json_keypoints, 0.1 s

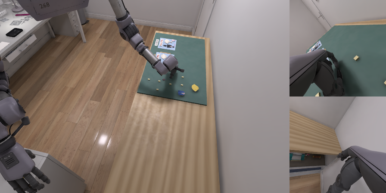R 486 -386 1040, 0 0 -100, 100 0 0, 96, tips 15 -12 123, 26 105 124, 5 106 125, -16 106 122, -40 102 103. L 340 516 834, 0 0 -100, 46 -89 0, 18, tips 15 -24 109, 23 -70 110, 5 -43 74, -11 -40 66, -27 -38 59. Base. Camera 828 -204 1654, -45 42 -79, 65 76 3
{"right": {"points": [486.5, -385.9, 1159.5, 428.4, -385.9, 1039.6, 544.4, -385.9, 1039.5], "thumb": [15.0, -12.1, 123.1], "index": [25.9, 105.4, 124.4], "middle": [5.0, 106.3, 125.3], "ring": [-16.1, 106.2, 121.7], "little": [-39.7, 102.0, 103.2]}, "left": {"points": [339.7, 515.4, 953.7, 348.5, 498.9, 833.7, 331.1, 532.5, 833.8], "thumb": [15.5, -23.6, 108.7], "index": [23.0, -69.7, 110.1], "middle": [5.0, -43.1, 74.2], "ring": [-11.3, -40.0, 65.7], "little": [-27.1, -37.8, 59.3]}, "base": [0.0, 0.0, 0.000]}

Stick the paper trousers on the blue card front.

{"left": {"points": [340.1, 515.6, 963.6, 348.3, 498.7, 843.5, 331.3, 532.6, 843.6], "thumb": [15.4, -23.7, 108.7], "index": [22.4, -69.8, 110.0], "middle": [5.0, -43.2, 73.6], "ring": [-11.4, -40.0, 65.5], "little": [-27.1, -37.8, 59.4]}, "base": [-0.1, 0.2, 0.000]}
